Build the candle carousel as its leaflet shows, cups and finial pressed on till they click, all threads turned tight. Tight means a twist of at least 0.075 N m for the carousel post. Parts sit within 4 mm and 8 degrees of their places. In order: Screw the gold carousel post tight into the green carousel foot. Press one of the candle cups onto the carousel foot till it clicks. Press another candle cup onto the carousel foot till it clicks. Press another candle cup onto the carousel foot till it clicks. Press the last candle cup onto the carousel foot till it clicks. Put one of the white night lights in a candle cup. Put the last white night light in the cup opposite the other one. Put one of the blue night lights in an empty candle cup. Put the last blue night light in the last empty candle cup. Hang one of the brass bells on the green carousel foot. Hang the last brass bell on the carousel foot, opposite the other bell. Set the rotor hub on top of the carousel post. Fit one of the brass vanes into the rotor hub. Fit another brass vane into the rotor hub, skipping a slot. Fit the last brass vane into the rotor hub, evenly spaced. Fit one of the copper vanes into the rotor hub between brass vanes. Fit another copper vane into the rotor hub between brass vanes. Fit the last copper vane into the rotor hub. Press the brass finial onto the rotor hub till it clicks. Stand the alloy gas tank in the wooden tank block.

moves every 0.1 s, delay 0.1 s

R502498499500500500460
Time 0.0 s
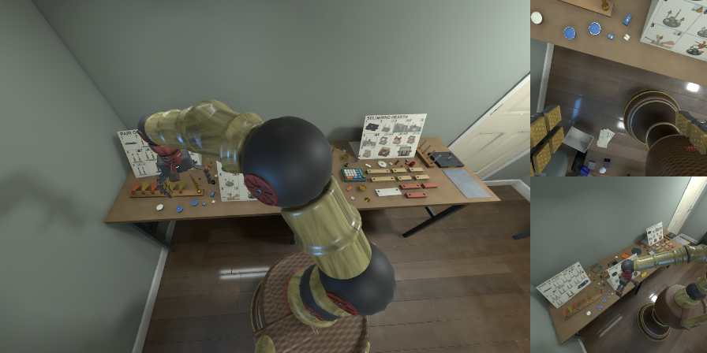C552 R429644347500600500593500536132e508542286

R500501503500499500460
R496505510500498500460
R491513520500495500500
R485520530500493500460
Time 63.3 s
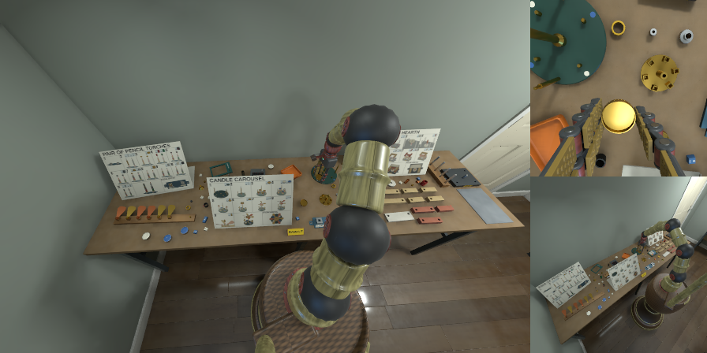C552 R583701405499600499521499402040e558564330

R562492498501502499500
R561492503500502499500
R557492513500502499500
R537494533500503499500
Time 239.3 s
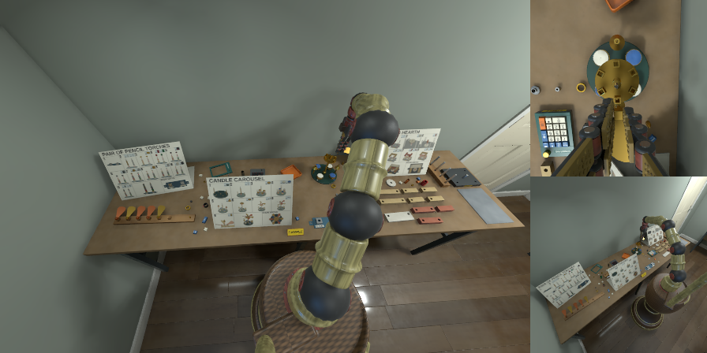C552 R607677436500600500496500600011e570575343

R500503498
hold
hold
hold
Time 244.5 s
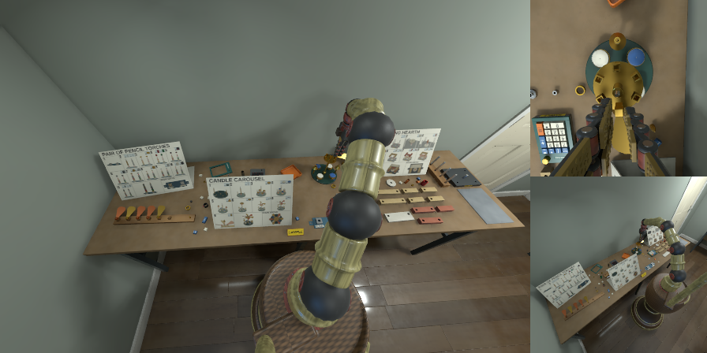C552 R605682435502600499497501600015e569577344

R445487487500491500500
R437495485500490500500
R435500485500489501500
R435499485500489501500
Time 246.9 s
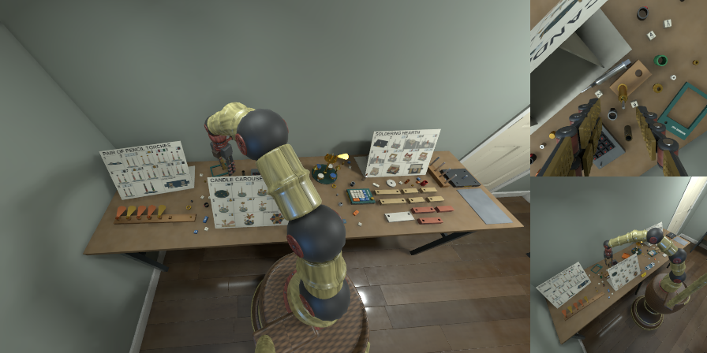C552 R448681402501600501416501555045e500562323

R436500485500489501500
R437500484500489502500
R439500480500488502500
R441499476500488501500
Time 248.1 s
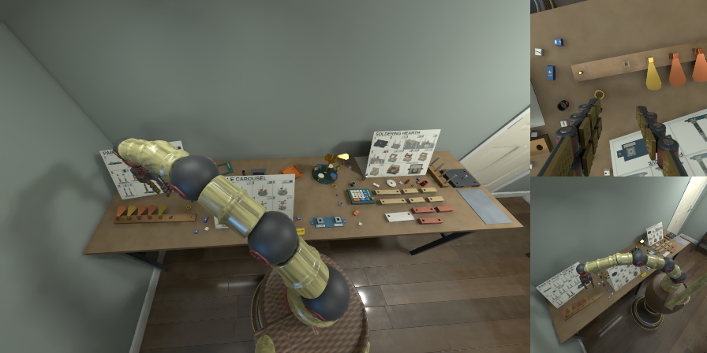C552 R373682367501600500400501508045e461585313

R458524469500491501500
R470540477500493501500
R485549488
R496546496
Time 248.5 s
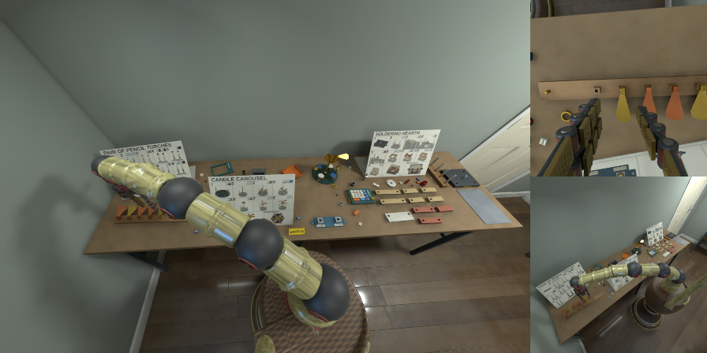C552 R357695356501600501400501496045e450600309

R503536500
R504525500
R503516500
R503511499
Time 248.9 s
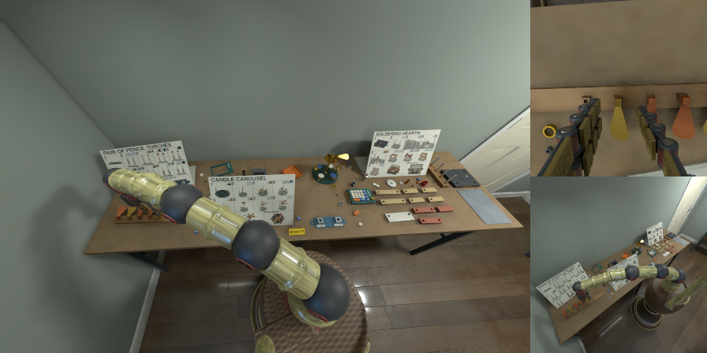C552 R357709356500600500400500496045e447608309

R502506500
R502503499
hold
R502498499
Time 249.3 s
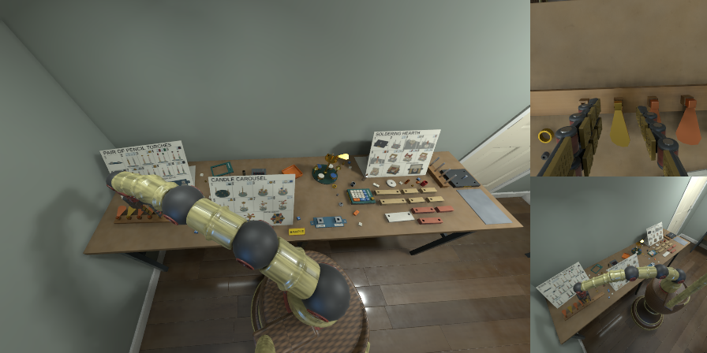C552 R357713356500600500400500496045e447611309

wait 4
R504498500
R505498500
hold
hold
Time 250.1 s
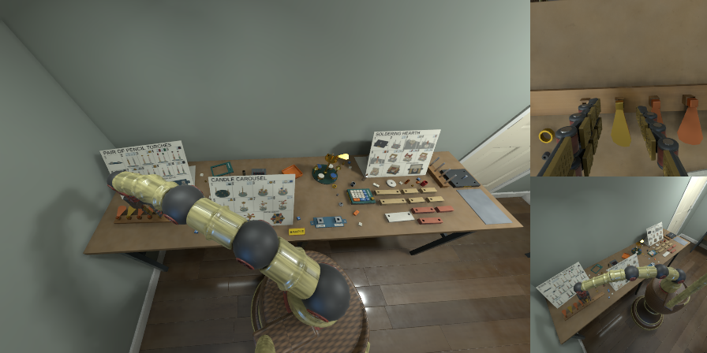C552 R357713356500600500400500496045e447610309

R502497499
R502497499
R502499499500500500483
R501506499
R500513499
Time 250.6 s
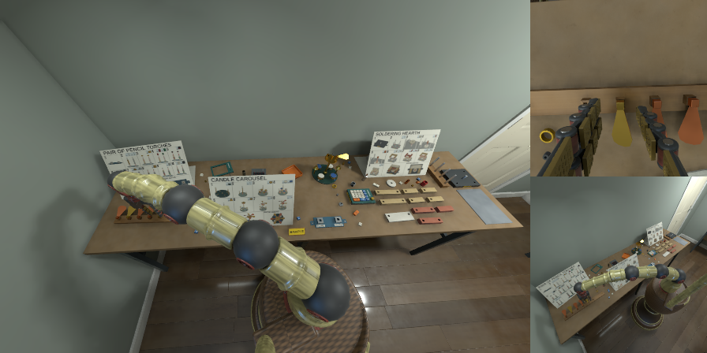C552 R357713356500600500400500496045e447610309

R500516499
R501515499
R502509499500500501500
R503505498
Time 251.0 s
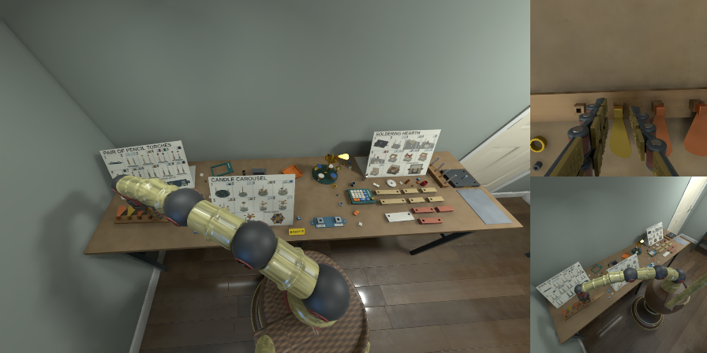C552 R357720356500600500400501496028e446615310

hold
hold
hold
hold
R502499500
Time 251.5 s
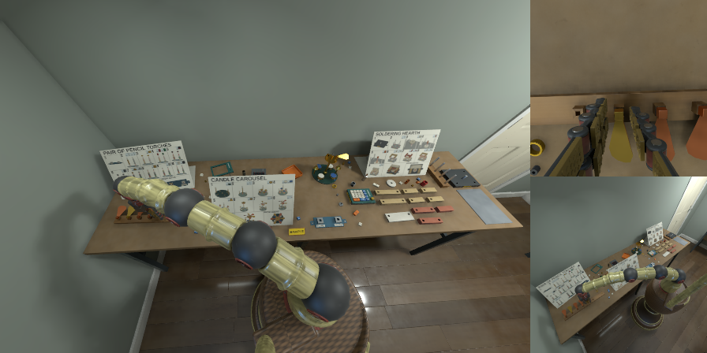C552 R357721356500600500400500496028e446615310

R502499500500500500480
hold
hold
hold
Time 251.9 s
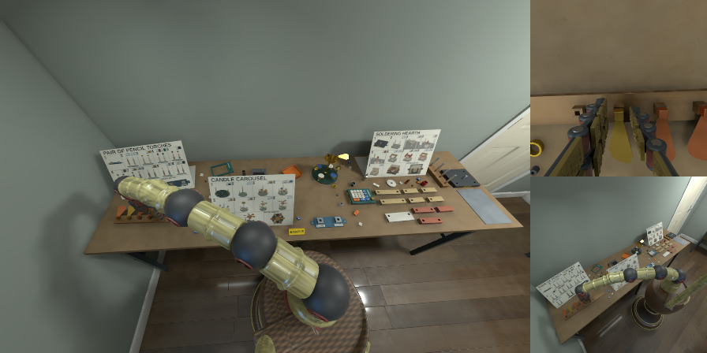C552 R357722356500600500400500496027e446616310

hold
hold
hold
hold
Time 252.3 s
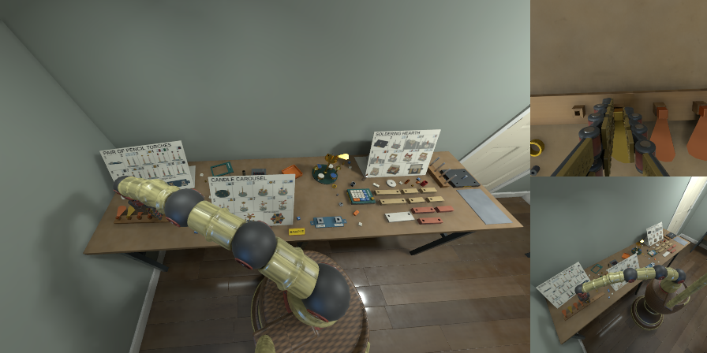C552 R357722356500600500400500496011e446616310

R502497499500500500497
R501495499501501500497
R501493499503501499497
R501490499503501499497
R502488499501500500504
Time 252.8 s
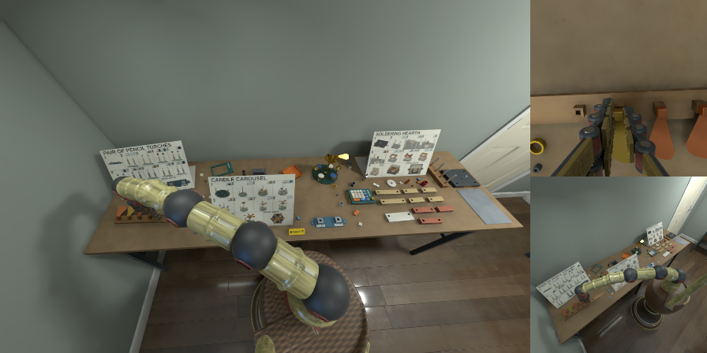C552 R357720356501600502400501497011e445616309

R502487499
R502488499
R502492499
hold
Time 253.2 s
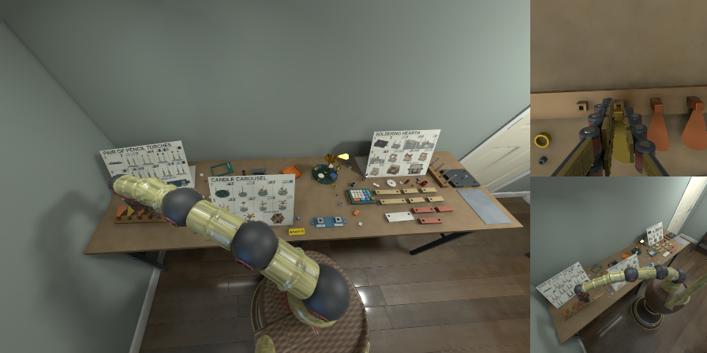C552 R357716356501600502400501497011e446613309

hold
R502489499
R502477499
R502459499
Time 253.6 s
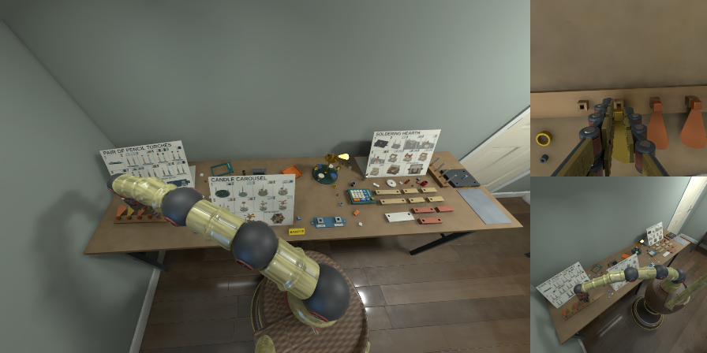C552 R357714356501600502400501497011e446612309

R503447499
R503436500
R506435502500502499500
R515445509500510499500
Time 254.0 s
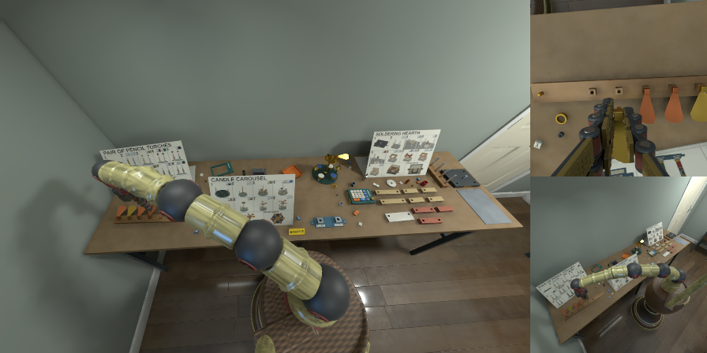C552 R357692356501600503400501497011e449601308

R527459518500519500500
R539476528500528500500
R547487533500534500500
R550495536500537500500
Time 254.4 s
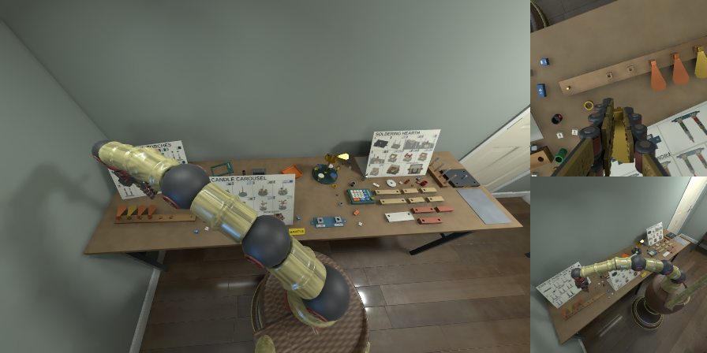C552 R369678365501600503404500528011e456588310

R550496536500538500500
R550496536500538499500
R551496536501537499500
R551496537501537499500
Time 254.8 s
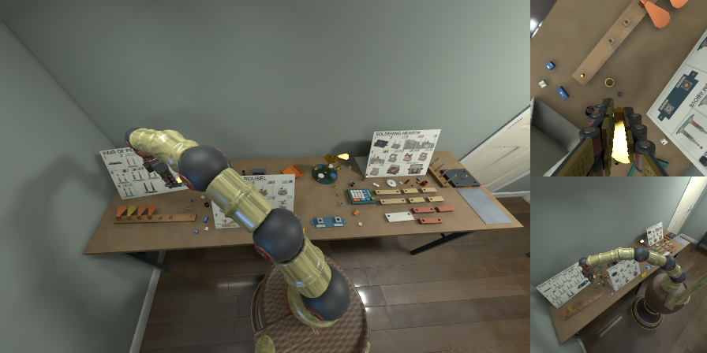C552 R389677380502600501433501574011e467580316

R551496536501537500500
R551496536500538500500
R551496536500538500500
R551497536500537499500
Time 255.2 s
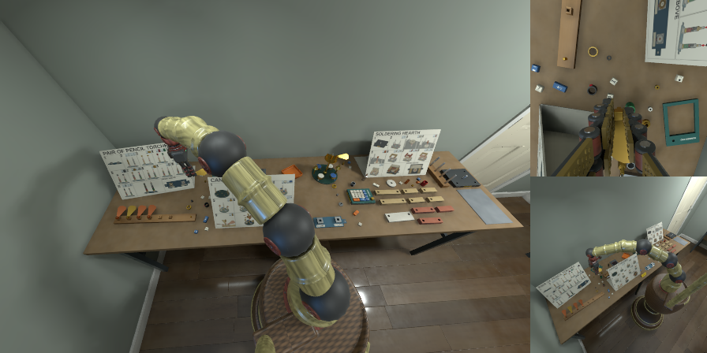C552 R409677396502600500482500598011e478575323

R550497537501537499500
R550496537501538500500
R550496536501538500500
R551496536501537500500
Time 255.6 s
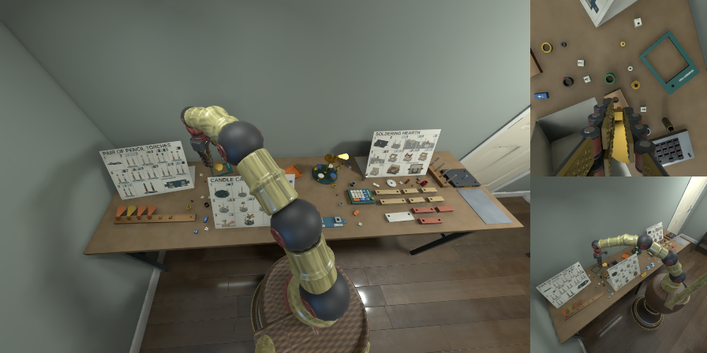C552 R430676411501600499536500593011e487574330

R551497536500537499500
R551497536500537500500
R550497535501538500500
R552496530501538500500
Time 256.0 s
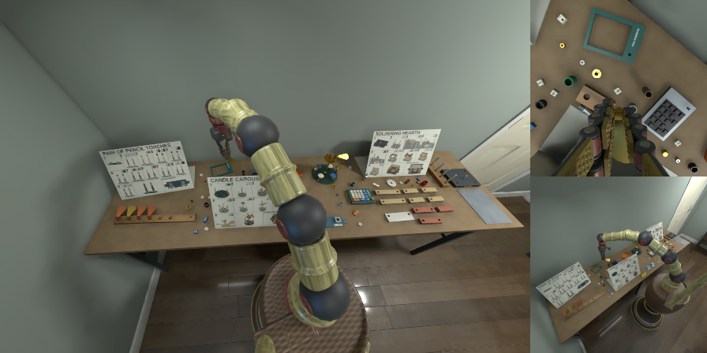C552 R450676426500600498579501562011e497575337

R555497524501537499500
R558496517501537499500
R560496510500537499500
R561496505500538500500
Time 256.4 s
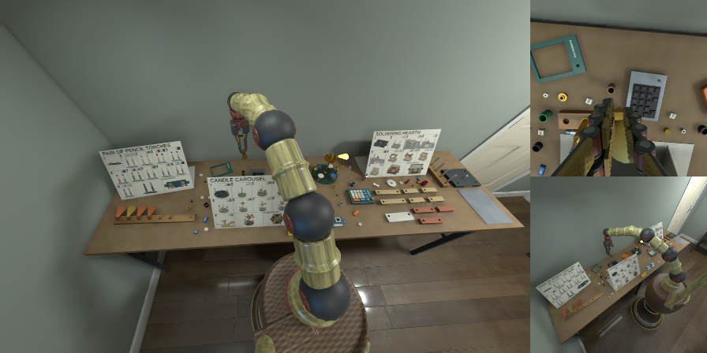C552 R473675436500600499599500511011e507574342

R562496503500538500500
R563497502500537499500
R563497503500537499500
R562497503500538499500
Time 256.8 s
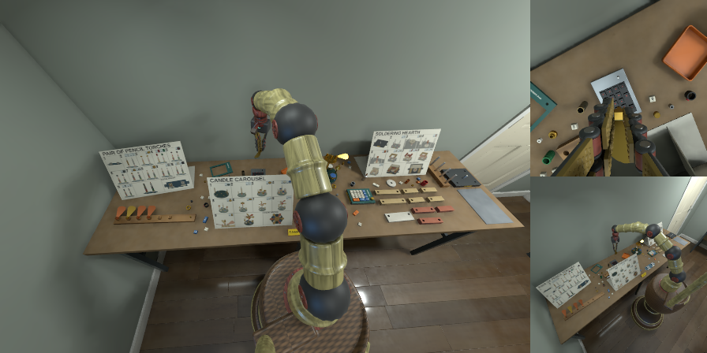C552 R498674438499600499591500458011e519570341

R562497502500538499500
R562496502500537498500
R562497501500537499500
R562497502500537499500
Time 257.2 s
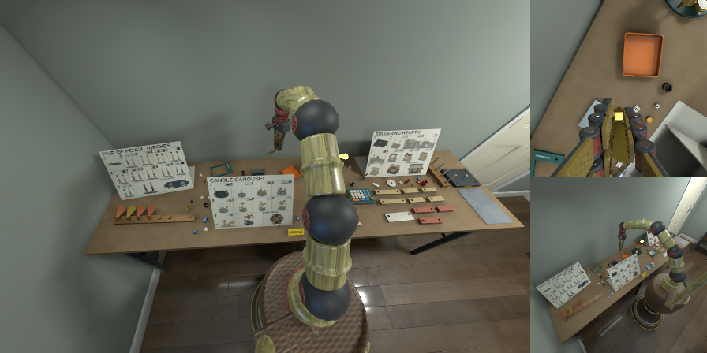C552 R524674439499600499555500417011e531567341

R562496502500537499500
R561496502500538499500
R561497501500538499500
R561497501500537498500
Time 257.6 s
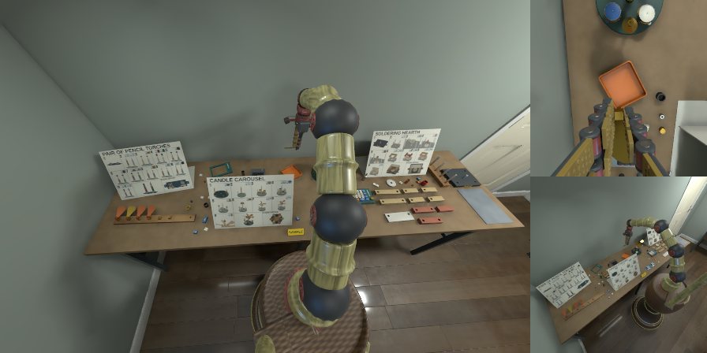C552 R550673440498600499503499400011e543567342

R561497501500537498500
R560496502501537499500
R559497501501537499500
R556497501500535499500
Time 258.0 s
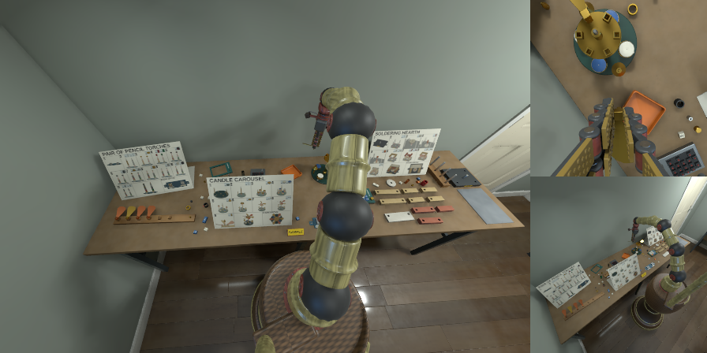C552 R576673441499600500451499413011e554570343

R550499501500532499500
R536504501500525499500
R522508500500518499500
R509509499501512499500
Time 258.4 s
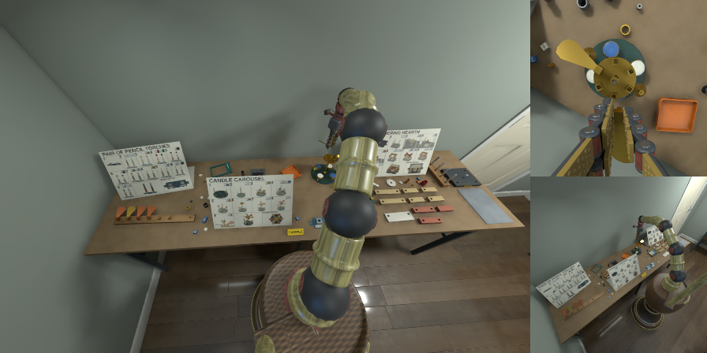C552 R594674442499600499420499440011e564575345

R503508499501507499500
R500506498500503499500
R500503498500502499500
R500501499
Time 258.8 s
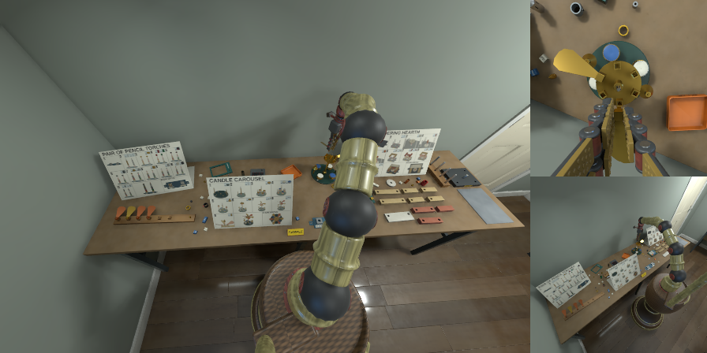C552 R596678442500600500414500448011e565577346

hold
R499498498
hold
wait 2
R499498498
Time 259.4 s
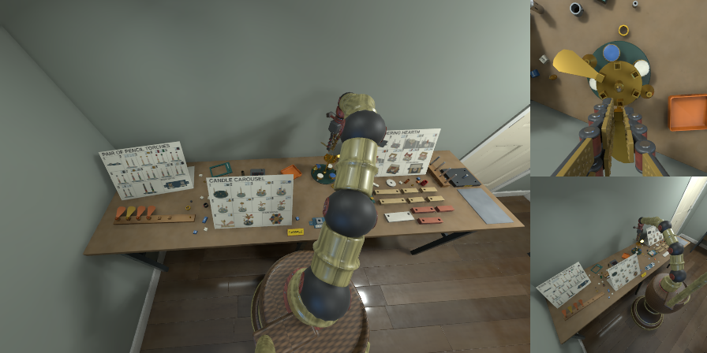C552 R596679442500600500414500449011e565577346

R497498497
hold
hold
hold
hold
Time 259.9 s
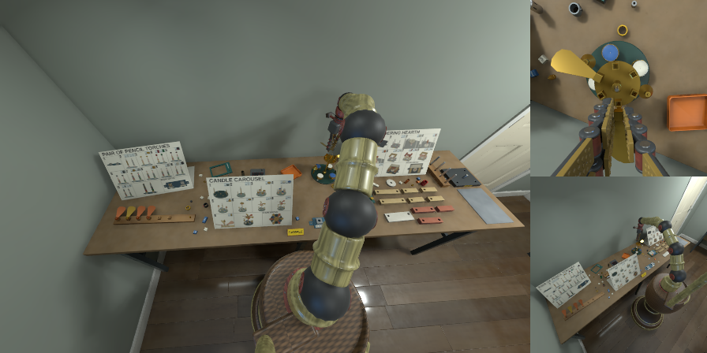C552 R595679442500600500414500449011e565577346

R499504499502499501500
R499509499503498501500
R499509498
R500504498502499501500
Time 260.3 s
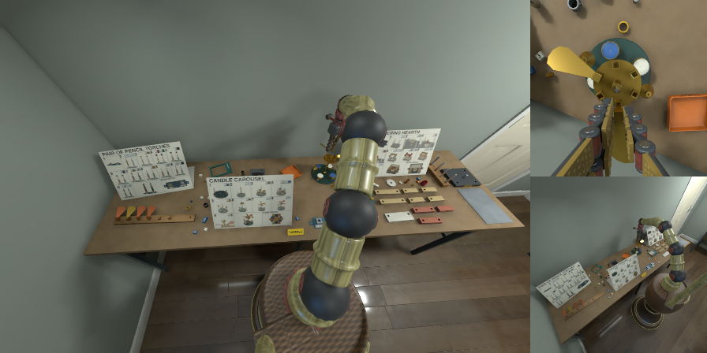C552 R595682442499600502415500447011e565577346

R500501499
hold
hold
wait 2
R499498498501501499500
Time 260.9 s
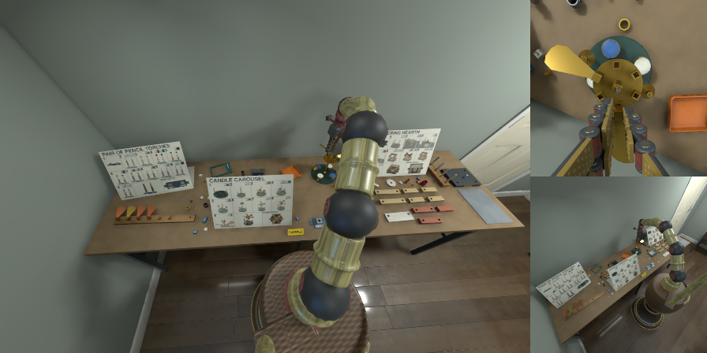C552 R595683442498600503415500447011e566577345

R499499498501501498500
R499500498
R499502498
R500503499
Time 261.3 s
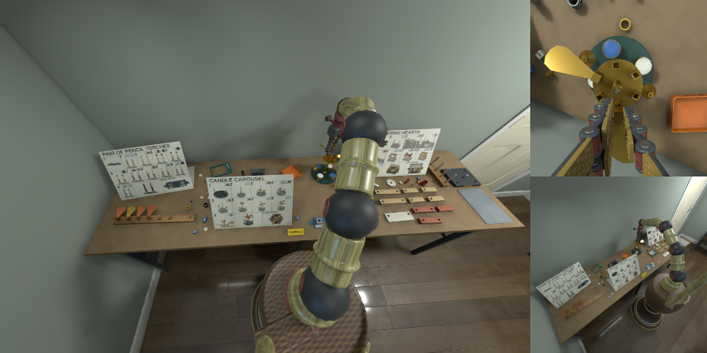C552 R595683442500600504415502448011e565577345

R500504499
R499503499
R499504498501500500500
R499503498
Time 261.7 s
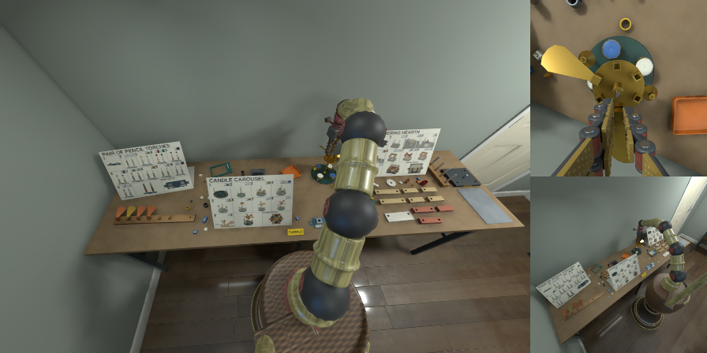C552 R595686442500600504415502448011e565578346

R499503499
R499503499
R499503499
R499498499
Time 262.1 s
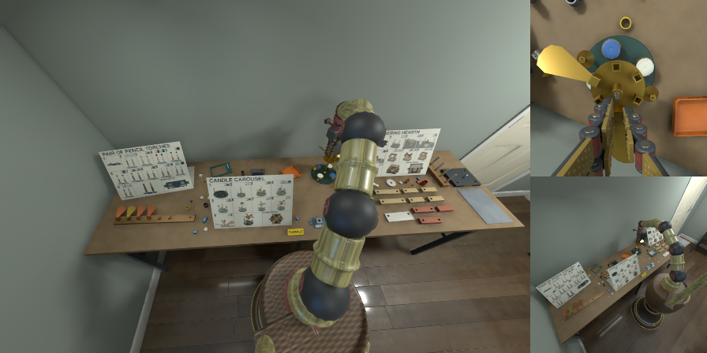C552 R595687442500600504415503448011e565578346

hold
hold
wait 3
R499498499500500500510
R499498499500500500504
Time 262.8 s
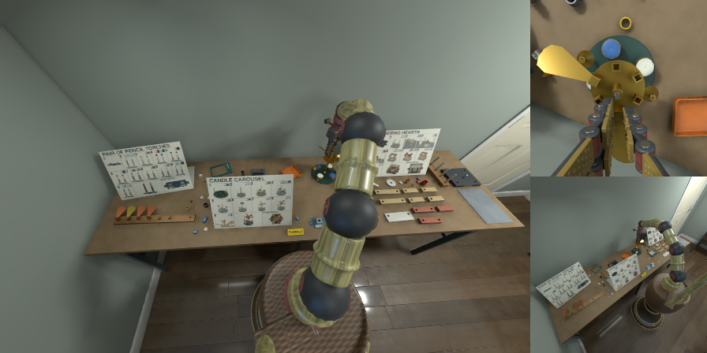C552 R595687442500600504415503448011e565578346

hold
hold
R500496498
R500489498
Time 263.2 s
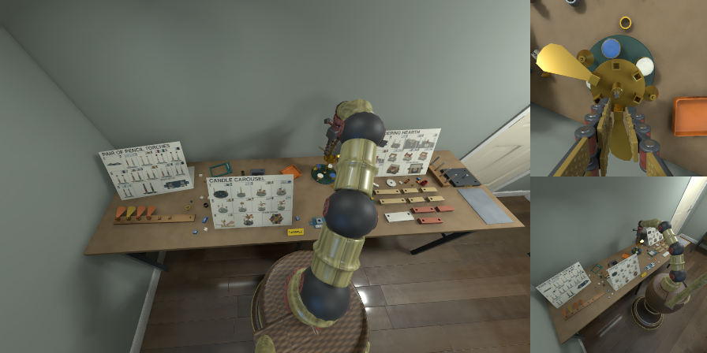C552 R595688442500600504415502448016e565578346

R497481498501499500530
R482477496501493500500
R465479493500485500500
R448489492499478499500
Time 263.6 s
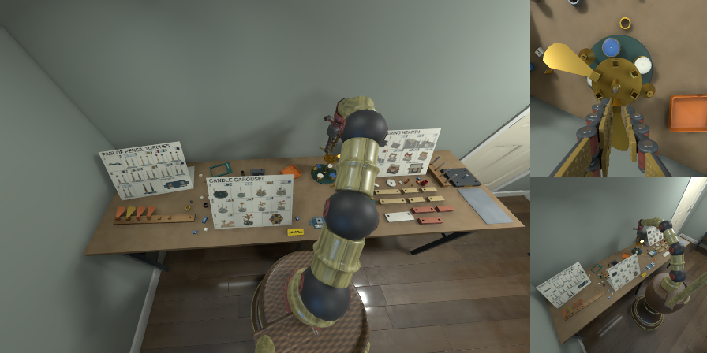C552 R593682441500600505417503445015e563575344

R438499491499474499500
R434505490499472500500
R434505489500472500500
R435505490500472500500
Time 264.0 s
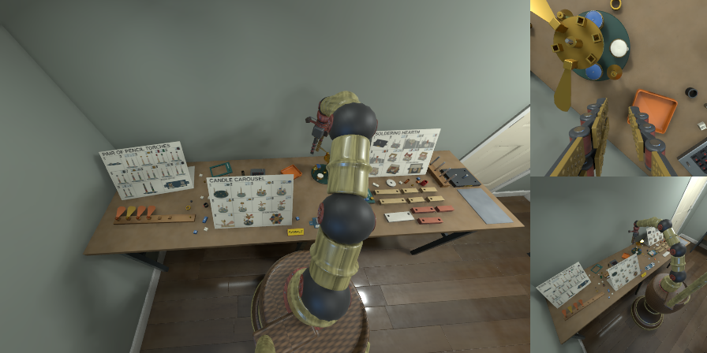C552 R569681439500600504441503419030e553569341

R435505489499472501500
R435505490499472501500
R434505490500472501500
R434505489500472500500
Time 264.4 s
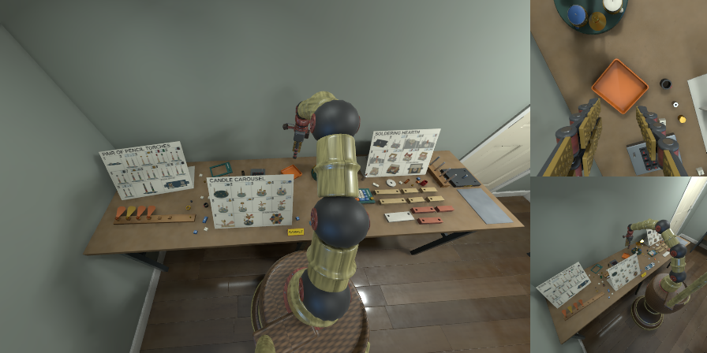C552 R542684435499600503479503402045e541566339

R434505489500472500500
R434505490500472500500
R435505490499472501500
R435505490499472501500
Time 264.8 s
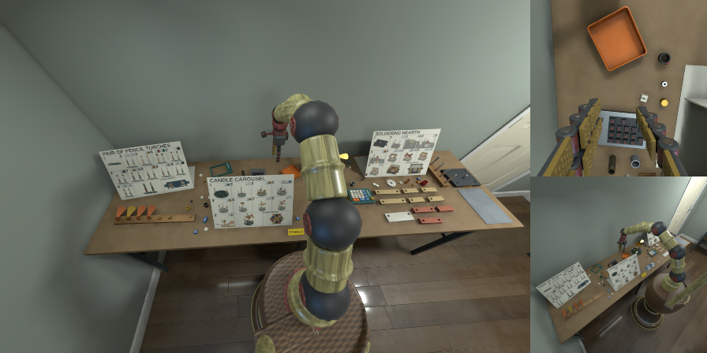C552 R515686432499600503519503402045e528566338

R435505490500472500500
R435505490500472500500
R435504490500472501500
R436506490499473501500
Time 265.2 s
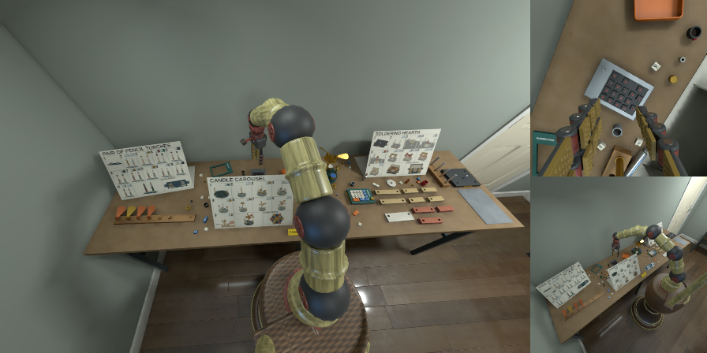C552 R488689428499600501557501418045e515570338

R436505491500473501500
R436506490500472500500
R436505490500472501500
R436505490499472501500
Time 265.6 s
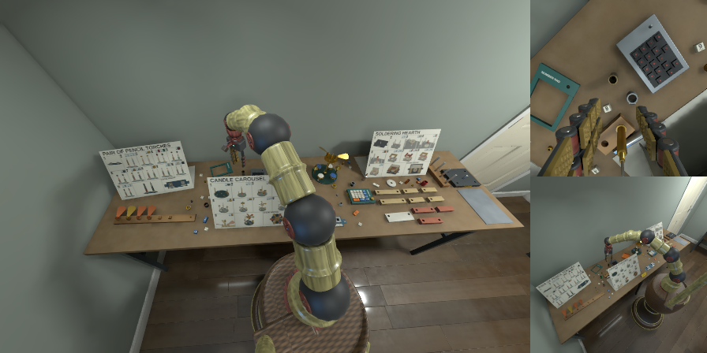C552 R460692424499600500585501447045e502576339

R437505491500472501500
R437505491500472500500
R437506490500472500500
R437506488500472501500
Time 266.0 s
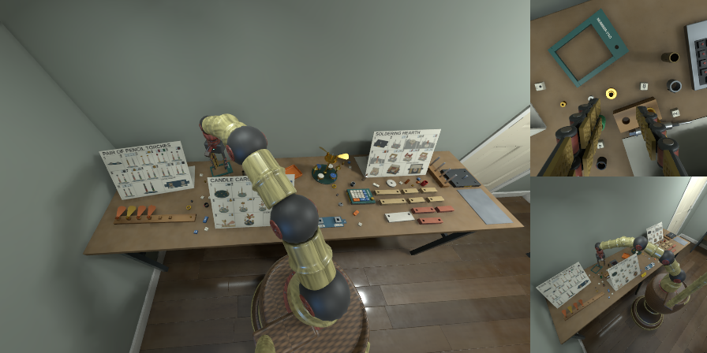C552 R433695421500600499599499486045e487586339

R439506486500472501500
R449504483500470501500
R460503480500467501500
R470501478500465502500
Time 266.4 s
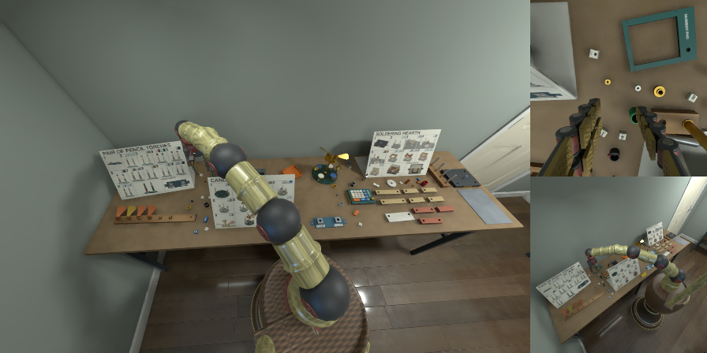C552 R408698415502600499596499528045e474600338

R476501477500464501500
R479501476500463501500
R480501474499462501500
R481501473499462501500
